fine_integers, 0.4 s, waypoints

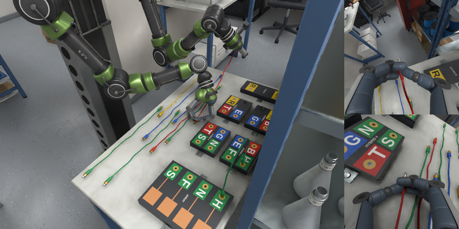R 517 -4 10, 8 -72 -69, -84 -42 34, 0, tips 0 -5 126, 12 0 126, -12 14 131. L 516 344 179, 0 75 -66, 88 -31 -35, 0, tips 0 7 129, 12 0 128, -12 -12 131. Base. Camera 878 -567 689, -48 55 -69, 79 61 -7
51689,-406,969,21269,-11268,5828,0,0,-464,12590,1152,-24,12599,-1151,1390,13061,51604,34397,17920,-20166,-12146,-5484,0,0,742,12902,1151,33,12836,-1152,-1157,13114,0,0,0

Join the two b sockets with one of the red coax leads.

52424,-513,7117,21994,-14048,5340,0,0,-81,12524,1152,100,12662,-1152,160,12477,54025,32088,23010,-20124,-15235,-4888,0,0,241,12707,1152,320,12629,-1152,245,12016,4,4,1
